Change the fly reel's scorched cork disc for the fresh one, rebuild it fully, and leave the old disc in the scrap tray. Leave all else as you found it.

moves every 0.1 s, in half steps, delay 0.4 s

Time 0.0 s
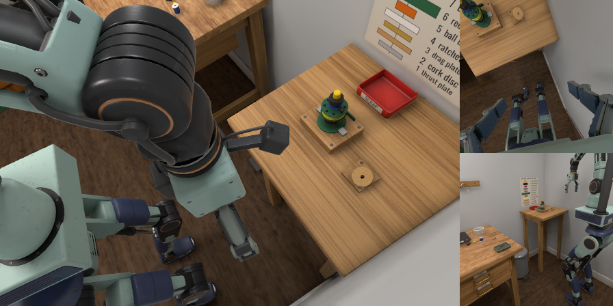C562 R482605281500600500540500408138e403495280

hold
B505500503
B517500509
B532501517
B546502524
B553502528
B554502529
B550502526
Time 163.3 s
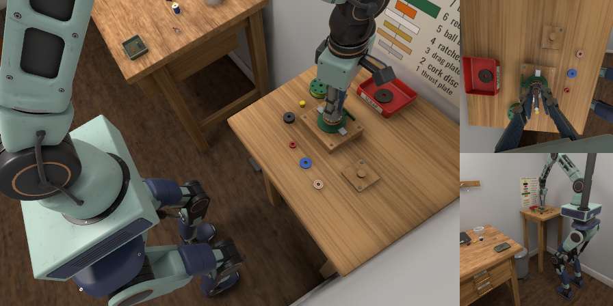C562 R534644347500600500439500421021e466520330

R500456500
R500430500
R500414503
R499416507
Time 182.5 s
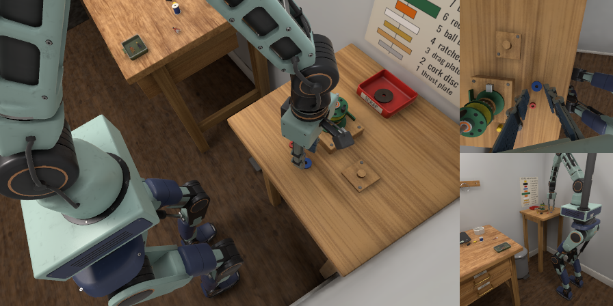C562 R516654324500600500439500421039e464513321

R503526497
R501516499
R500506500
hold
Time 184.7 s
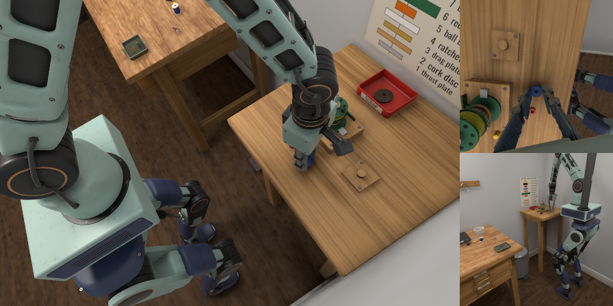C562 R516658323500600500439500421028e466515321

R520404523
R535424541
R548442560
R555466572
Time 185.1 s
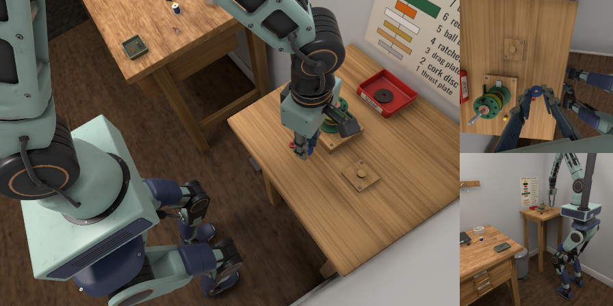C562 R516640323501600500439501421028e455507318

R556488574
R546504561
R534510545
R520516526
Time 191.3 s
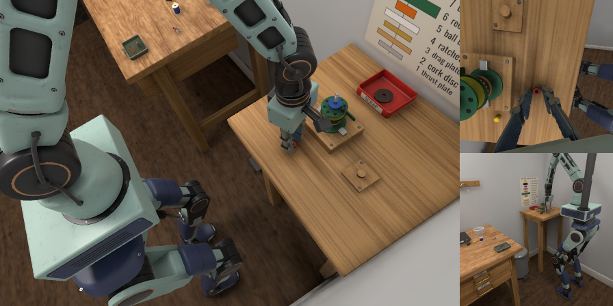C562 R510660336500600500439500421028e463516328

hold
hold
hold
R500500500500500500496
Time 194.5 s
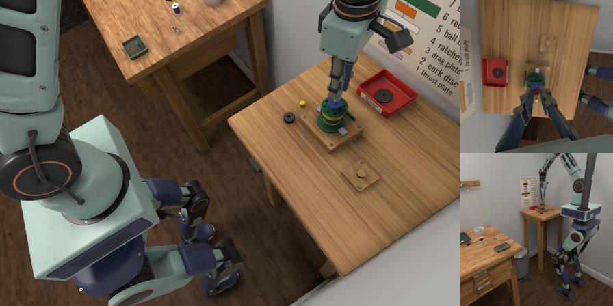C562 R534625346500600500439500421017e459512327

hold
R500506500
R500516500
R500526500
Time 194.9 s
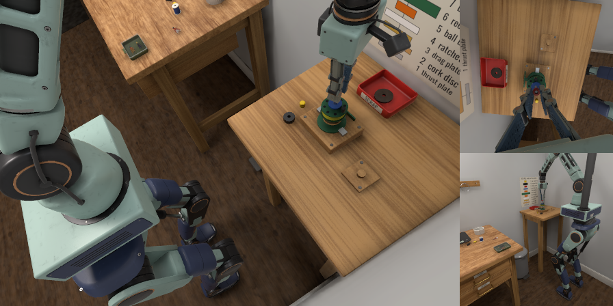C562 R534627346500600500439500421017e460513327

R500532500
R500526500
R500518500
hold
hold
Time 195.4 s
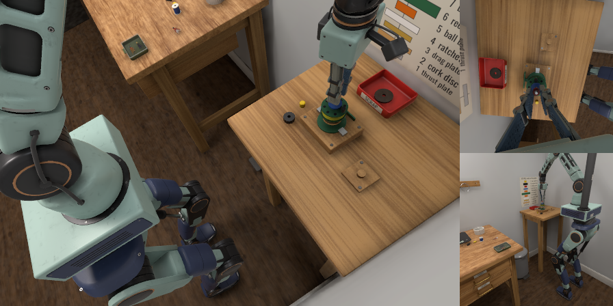C562 R534630346500600500439500421017e461514328

R500500500
hold
R500500500500500500510
R500500500500500500509
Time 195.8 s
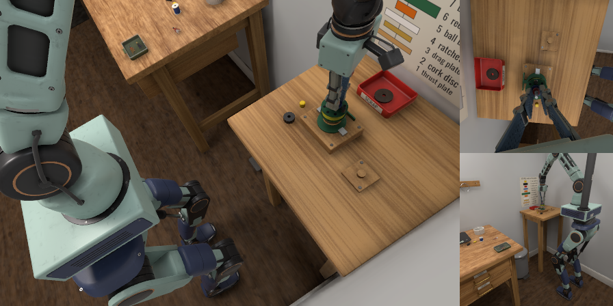C562 R534634346500600500439500421017e462516329

hold
hold
R500498500
R500490500
R500476500
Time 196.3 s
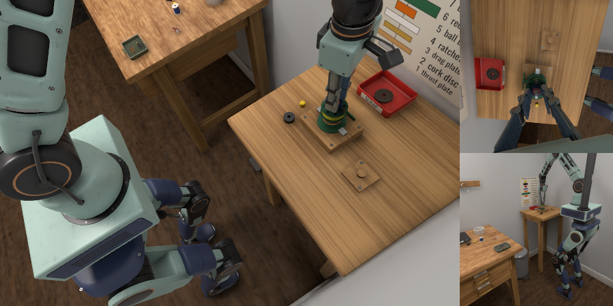C562 R534634346500600500439500421027e462516329

R499454501
R494438503
R477446508
R459468515499500501514
R433492527
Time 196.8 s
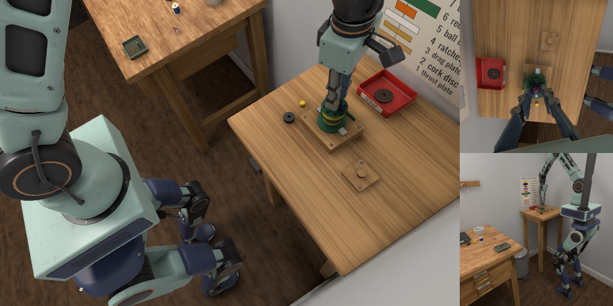C562 R534632346500600500439500421026e461515328

R419514532
R418540534
R432562528
R452582520
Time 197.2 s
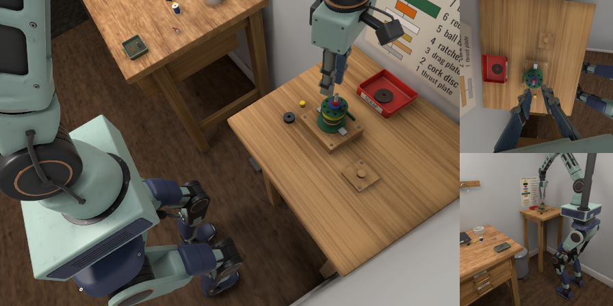C562 R529621348500600500439500421028e455509327

R472594511
R487592504
R497582500
R500560500
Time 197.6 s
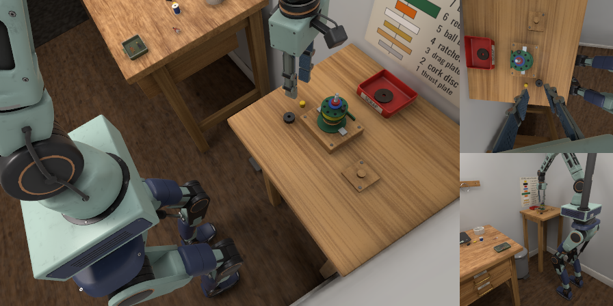C562 R513629355500600500439500421041e447506328

R500536500
R500518500
R500510500
hold
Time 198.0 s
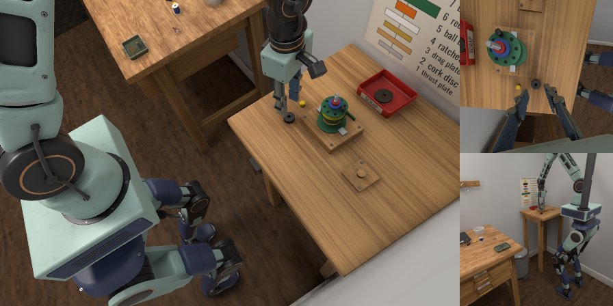C562 R509648356499600499439499421041e454513335

hold
hold
R500510500
R501522499
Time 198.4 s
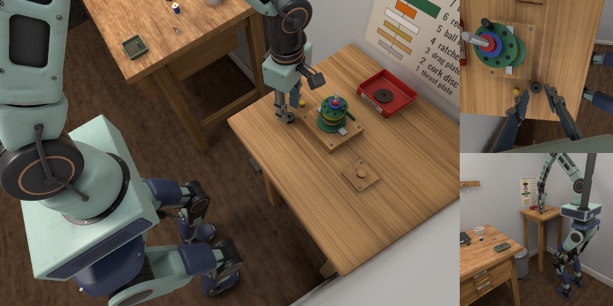C562 R509654356500600500439499421041e457516336

R503528500
R503526500
R500516500
hold
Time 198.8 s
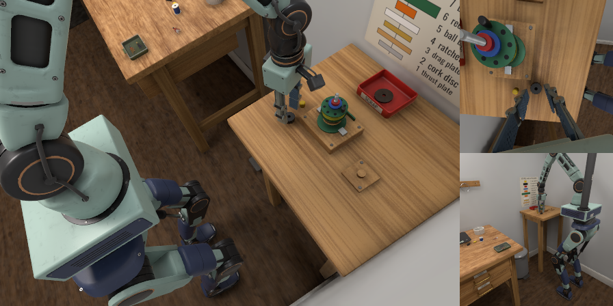C562 R509656356500600500439499421041e458516337

hold
R500500500501500499477
hold
hold
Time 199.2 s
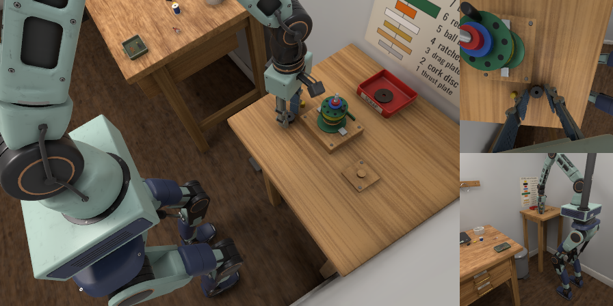C562 R509660356500600500439499421041e460519338

hold
hold
hold
hold
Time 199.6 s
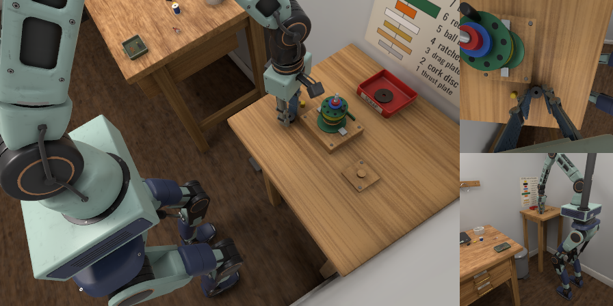C562 R509660356500600500439500421029e460519338

hold
R500488500500492500500
R500474500500484500500
R500456500500474500500
R500446500499468501500
R500438500499464501500
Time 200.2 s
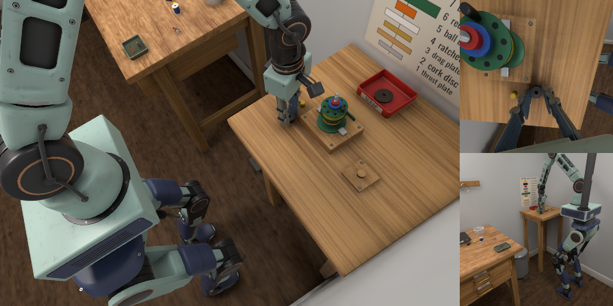C562 R509660356500600500439500421029e460519338

R500438500500464500500
R501440499500464500500
R501442499499464501500
R504446499499464501500
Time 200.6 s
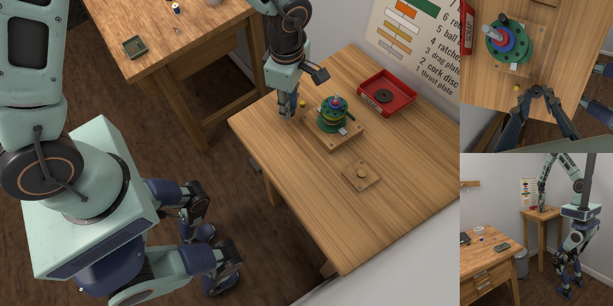C562 R509651356500600500454500411029e457514334

R506452497500464500500
R510458496501464501500
R516462496500464500500
R521466493499464501500
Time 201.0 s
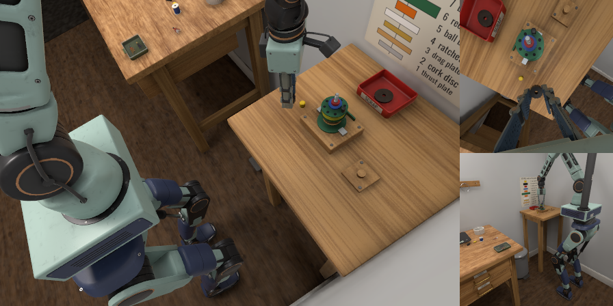C562 R509638356500600500480500402029e451508328

R523470492499466501500
R531472486500466500500
R538474485500464500500
R545480483500464500500
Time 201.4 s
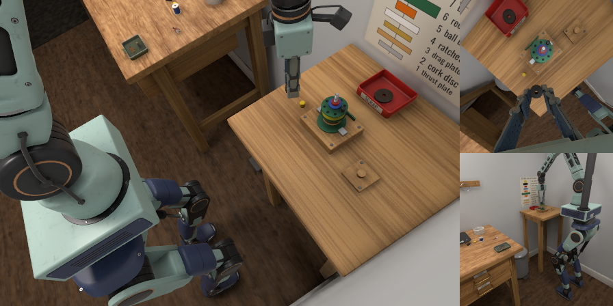C562 R511628355500600500507500400029e449505323

R550488482500464500500
R551494480500466500500
R552498479500466500500
R540504483500472500500
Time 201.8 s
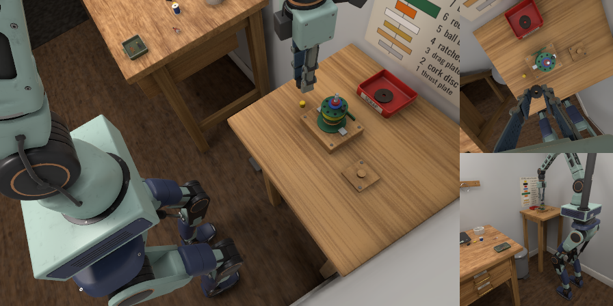C562 R518622353500600500534500406029e451505320

R528510489501480499500
R517516494501490499500
R508522497
R504516499
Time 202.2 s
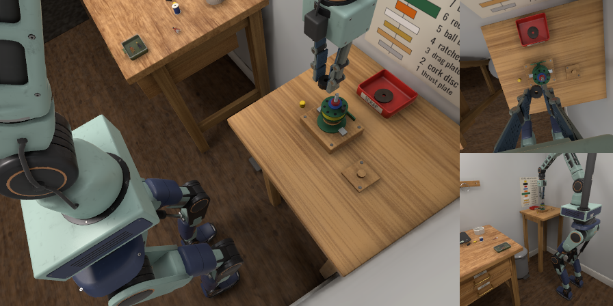C562 R529620349499600499557500418029e458508318

hold
hold
hold
R500504500
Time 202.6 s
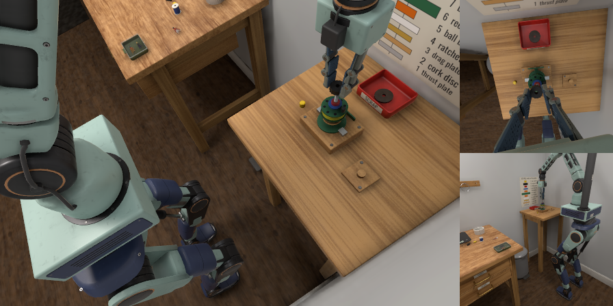C562 R533623347500600500565500424029e462511317

R500508497
R500512497
R501510499500498500500
R500506500
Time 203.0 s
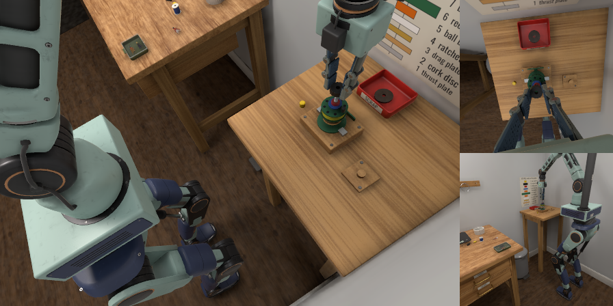C562 R534624347500600500565500424029e462511317

hold
hold
hold
R500508500
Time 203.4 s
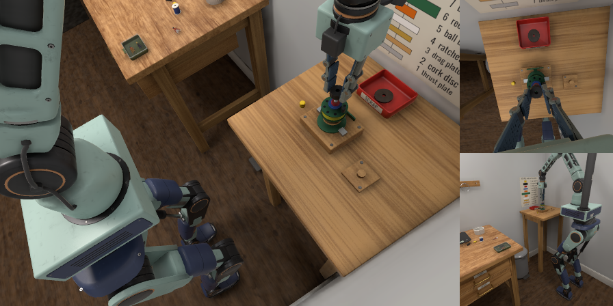C562 R534626346500600500565500424029e463512318

R500518500
R500522500
R500518500
hold
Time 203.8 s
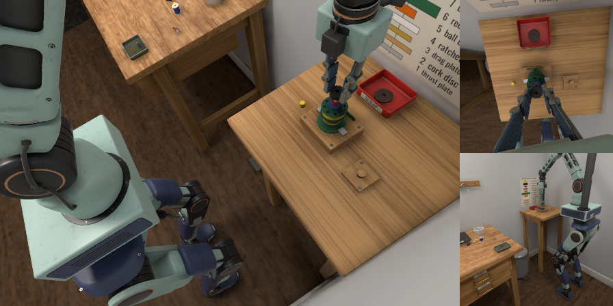C562 R534626346500600500565500424029e463512318

R500502500
hold
hold
R500502500500524500500
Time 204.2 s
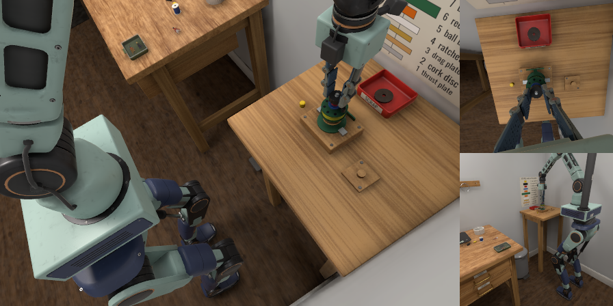C562 R534630346500600500565500424028e465513318

R500502500500550500500
R500502500500576500500
R500502500500596500500
R500502500500606500500
R500502500500610500500
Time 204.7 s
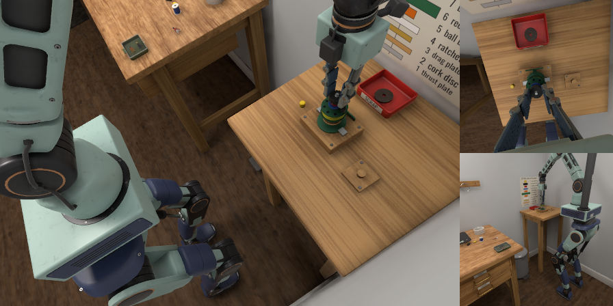C562 R534630346500600500555500417028e465513319

R500502500499608499500
R500502500499608499500
R500502500500608500500
R500502500500606500500
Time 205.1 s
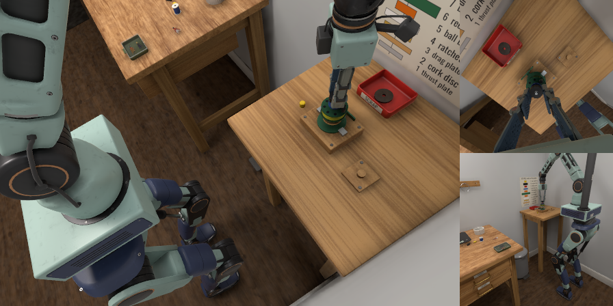C562 R534630347500600500488500401028e463514323

R500502500500606500500
R499502499500608500500
R499500499499608499500
R499500499497608500500
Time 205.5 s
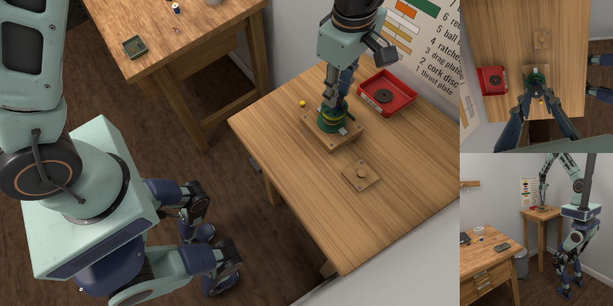C562 R534630347500600500419500441028e460514330

R499498499499606501500
R499498499500604500500
R499496499500586500500
R499494499500562500500
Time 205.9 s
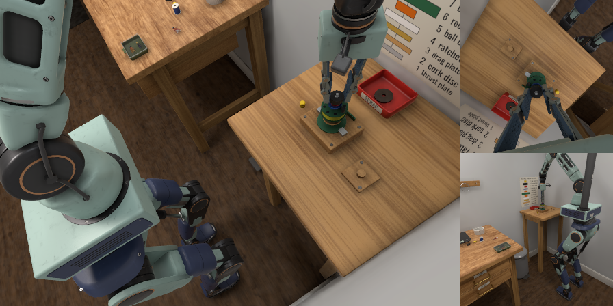C562 R534631347500600500401500517028e458516336

R499494499499534501500
hold
R499494499500502500500
hold
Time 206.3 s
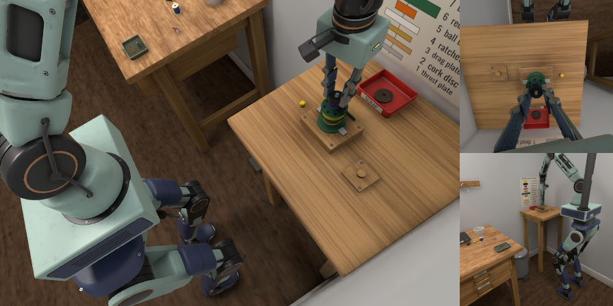C562 R534631347500600501435500576028e456519342

hold
R500500500500500500500
hold
hold
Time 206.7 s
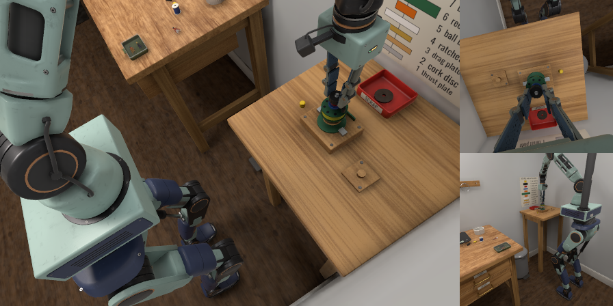C562 R534631347500600500443500582028e456519343

hold
R499496499500474500510
R499496499500446500500
R499496499500422500500
R500500500500400500500
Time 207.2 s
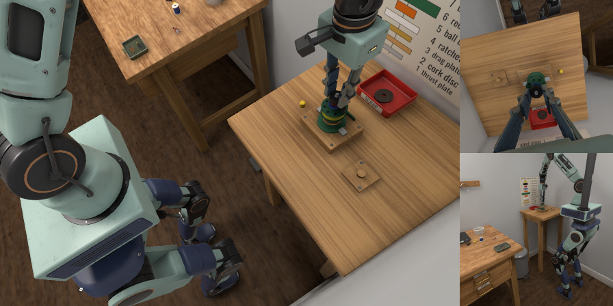C562 R534631347500600500444500583028e456519343

R501500501500390500500
R500500500500388500500
R500500500500388500500
R500500500500388500500
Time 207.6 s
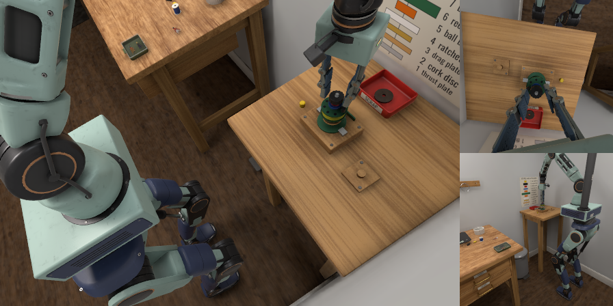C562 R534630346500600500413500550039e457518340

R500500500500390500500
R500502500500390503500
R500500500500390503500
R500500500500388500500
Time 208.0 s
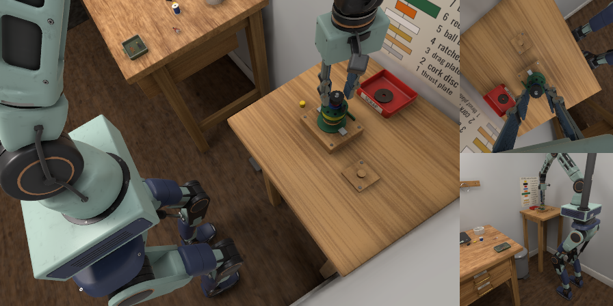C562 R534630347500600500405500469039e459515333

R500500500501388499500
R500502500501388501500
R500502500500390503500
R500500500500390500500
